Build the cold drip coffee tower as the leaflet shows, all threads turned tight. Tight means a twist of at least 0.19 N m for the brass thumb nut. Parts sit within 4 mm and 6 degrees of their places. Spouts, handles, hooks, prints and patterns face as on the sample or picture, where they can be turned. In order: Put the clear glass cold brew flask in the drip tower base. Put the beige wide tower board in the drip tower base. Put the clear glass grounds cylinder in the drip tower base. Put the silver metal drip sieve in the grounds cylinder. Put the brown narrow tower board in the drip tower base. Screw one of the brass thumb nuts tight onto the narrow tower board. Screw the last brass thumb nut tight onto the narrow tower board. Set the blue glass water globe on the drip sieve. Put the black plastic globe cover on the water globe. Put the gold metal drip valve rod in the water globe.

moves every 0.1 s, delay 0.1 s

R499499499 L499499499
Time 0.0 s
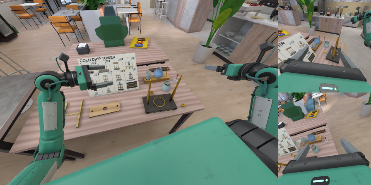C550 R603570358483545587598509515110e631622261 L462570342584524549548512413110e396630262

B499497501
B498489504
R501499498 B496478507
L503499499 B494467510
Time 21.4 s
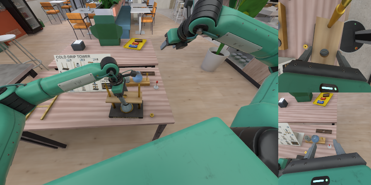C550 R538552374481571568596500527059e635541318 L480611336521598499498499400083e385567297

L499505499
hold
hold
L500501498500500500518
hold
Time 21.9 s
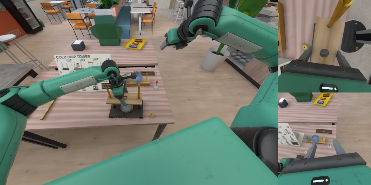C550 R538552374481571568596500527059e635541319 L480613336521598499498500400083e385569297

hold
L499498499
hold
hold
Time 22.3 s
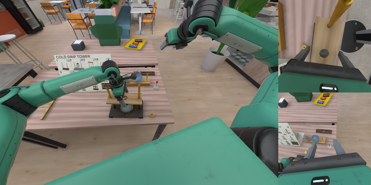C550 R538552374481571568596500527059e635541318 L480614336521598499498499400101e385569297

hold
R489508502500499500508 L499486501500498500500
R479518506500497500500 L499472505500496499500
R469526510500496500500 L505463514501491497500
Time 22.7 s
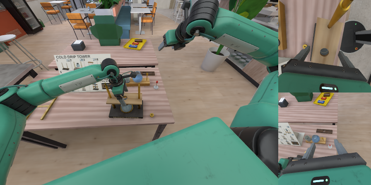C550 R535554375480571568596500528067e634541320 L480610337521598499499499400101e385568297

R464530512501496500500e479502523 L511460522501486496500
R462532512501496500500 L507462525501483495500
R462533512501496500500 L497467524502482495500
R461533511501496500500 L481473520504482496500
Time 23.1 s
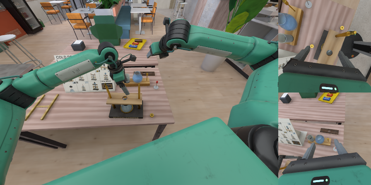C550 R520568381476570567594500534067e625542329 L483595346526596505520500402101e388561300

R461532512501496500500 L467479517504483496500
R461531512500495500500 L457482515505483496500
R461531512500495501500e470510520 L452484514505482497500
R462532512501496501500 L451485513505482497500
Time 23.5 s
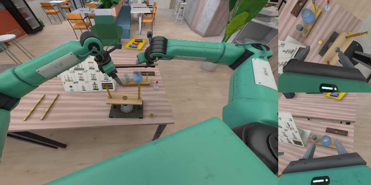C550 R504582387472570565592500540067e613547339 L469586354529594519545504411101e380558294

R463532512501496500500 L451485513505483497500
R464534513501496500500 L451485514505483497500
R465535513501495501500 L451484514505482497500
R466535512500495501500e469516512 L451485513504482497500
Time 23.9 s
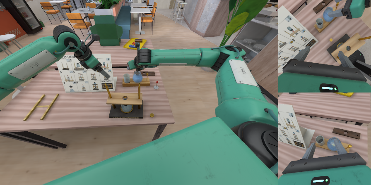C550 R488597393468570564589500545067e600553347 L448580360526591533567507426101e368556284

R469533512500496500500 L451485513504483497500
R478528510 L451485513505483497500
R487522508501499501500 L450484513505482497500
R495512504 L451484513505482497500
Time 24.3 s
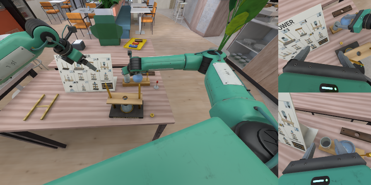C550 R477611398465570563587500549067e588560351 L427573366521587544584507447101e361555275

L451484513505482497500e489494484
R501499499500500500500 L451484513505483497500
L450484513505482497500
L450486512505482498500
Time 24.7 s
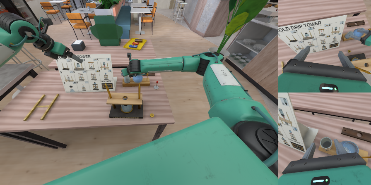C550 R476613399464569563587500550067e587562351 L405567373512583555596505471101e355553267

L450487512505483498500
L450487511505483498500
L448488510505482499500
L447490508506482499500
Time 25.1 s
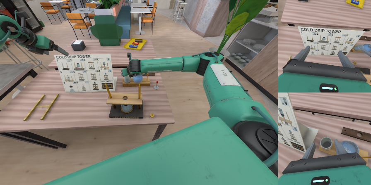C550 R476613399464569563587500550067e587562351 L383562378500579562600503497101e353552263

L448491507506482499500
L448493507505482500500
L448494506505482501500
L448495504505482501500
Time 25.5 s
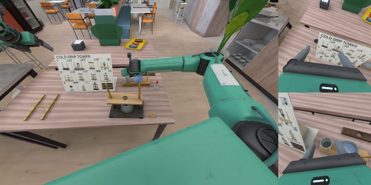C550 R476613399464569563587500550067e587562351 L360559382484574565597501524101e352552261

L449496503505483501500
L458498502505486502500
L469499501504489502500
L484499499
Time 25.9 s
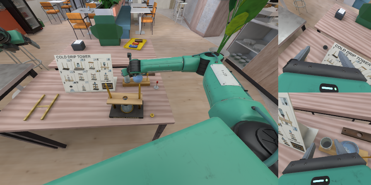C550 R476613399464569563587500550067e587562351 L340558383468569565589500545101e352552260

L496498499
hold
hold
hold
hold
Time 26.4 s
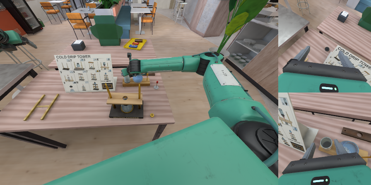C550 R476613399464569563587500550067e587562351 L337558383465568564588500548101e351552260

R501499500 L502499499
R502499500 L503499500
L503499500
hold
hold
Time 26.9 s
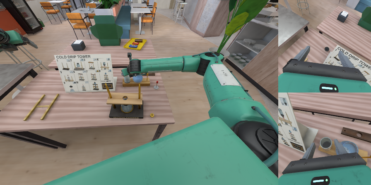C550 R477613399464569563587500550067e587562351 L338558384465568564588500548101e352552261

R499507505
R496515510
R495520511
R496521509
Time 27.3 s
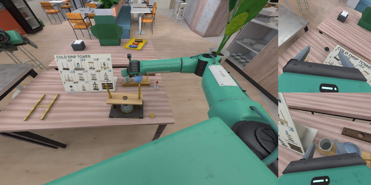C550 R475618402464569563587500550067e586564351 L338558384465568564588500548101e352552261

R498519506
R499517503e493506501
R499513502e494504501
R499509501
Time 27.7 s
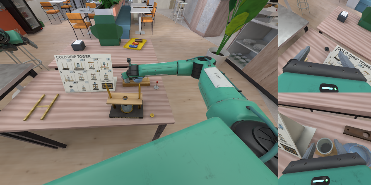C550 R474626405464569563587500550067e583568351 L338558384465568564588500548101e352552260

R500505500
hold
hold
R501499499500500500460
R501499499500500500460
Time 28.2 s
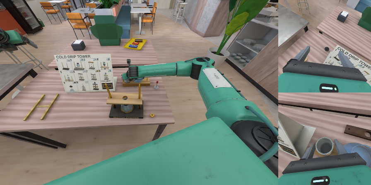C550 R474628405464569563587500550067e582569351 L338558384465568564588500548101e352552261

R501499499500500500460
R501499499500500500490
R501497499500500500490
R501485499500500500490
R501470499
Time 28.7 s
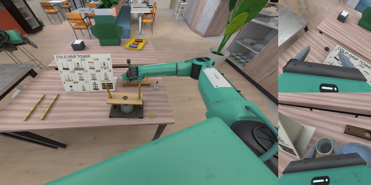C550 R474628405464569563587500550051e582569351 L338558384465568564588500548101e352552261

R501458493500501500500
R501453484500503500500e502477502
R501455472500505500500e500478502
R501461463500507500500e496483502 Le501496501
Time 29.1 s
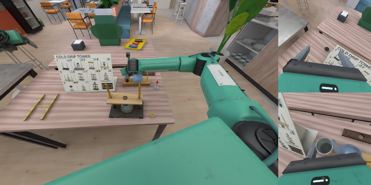C550 R474613402465569563588500548051e584562352 L338558384465568564588500548101e352552260

R502467458500508500500e494487502
R502470455500509500500e489485504
R502472453500509500500
R502475451500508500500
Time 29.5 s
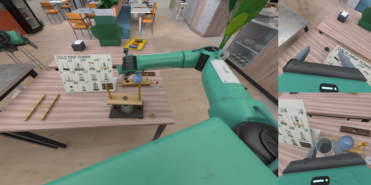C550 R475598385473569567592500538051e582555353 L338558384465568564588500548101e351551260

R503476451500508500500
R503480449500509500500
R503482448500509500500e470489504
R504486448500509500500e468481503
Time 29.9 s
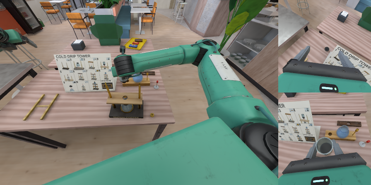C550 R475587365481569569596500527051e574549354 L338557384465568564588500548101e352550260

R507495449500508500500e468469500
R511505452500508499500e468463497
R510514466500506499500e474471496
R506518481500504500500e482483497
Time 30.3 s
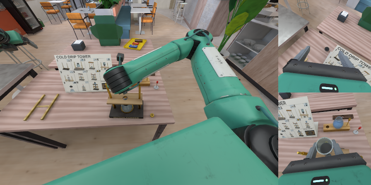C550 R478586344489569572599499515051e561538355 L338558384465568564588500548101e352551260

R504513492e492493499
hold
hold
hold
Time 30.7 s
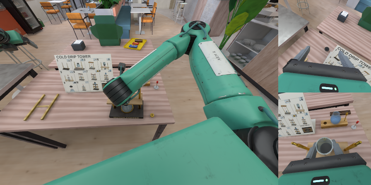C550 R480592339492569572599499512051e556534354 L338558384465568564588500548101e352551260

R500504500e500498500
R500510501e499497500
R501511501500500501500e499497499
R502509500e499496499
